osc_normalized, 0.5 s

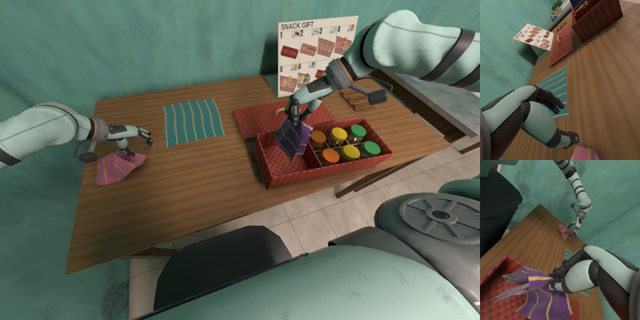R 380 -265 240, 0 0 -100, 27 96 1, 0, tips 12 30 106, 20 40 105, 2 43 106. L 510 182 103, 0 0 -100, -50 87 0, 46, tips 13 -10 105, 18 -69 106, 3 -69 105. Base. Head -17 52. Camera 133 -23 544, 48 -18 -86, -29 -96 4

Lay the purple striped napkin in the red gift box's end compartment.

[-0.025, -0.359, -0.111, 0.000, 0.000, 0.000, 1.00, 0.000, 0.000, 0.000, 0.000, 0.000, 0.000, 0.000, 0.000, 0.000, 0.000, 0.000, 0.000, 0.000, 0.000, 0.000, -0.14, 0.000, 0.000, 0.000, 0.000, 0.000, 0.000, 0.000, 0.000, 0.000, 0.000, 0.000, 0.000, 0.000, 0.000]
